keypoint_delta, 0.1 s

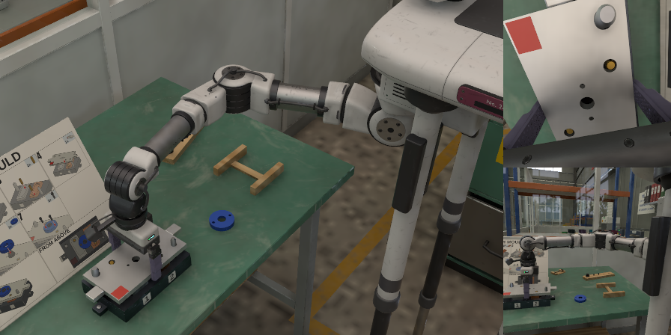R -245 1077 969, -2 100 -1, -78 -1 62, 108. Base. Camera 1935, 0 64 76, 100 0 0

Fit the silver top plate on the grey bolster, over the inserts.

R502500501502501497495499503 B500500500
